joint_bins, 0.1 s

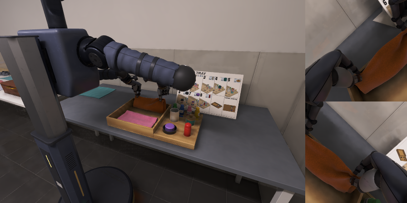R joints 24 76 -49 121 43 -41 40, 457 -300 110, 3 6 -100, 96 27 5, 0, tips 16 37 124, 16 56 124, 7 45 63, -10 43 56, -22 42 51. L joints 51 5 -83 102 14 -91 80, 445 -119 109, 4 -6 -100, -99 15 -5, 0, tips 15 -39 125, 16 -55 126, 6 -45 63, -10 -43 56, -22 -42 51. Torso joints 761. Base. Camera -378 -688 534, 79 43 -43, 47 -88 -2

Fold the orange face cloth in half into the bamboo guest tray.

123 130 127 129 122 132 133 0 128 128 128 128 128 128 128 128 128 128 128 128 128 128 128 125 128 126 129 125 127 130 0 128 128 128 128 128 128 128 128 128 128 128 128 128 128 128 128 128 128 128
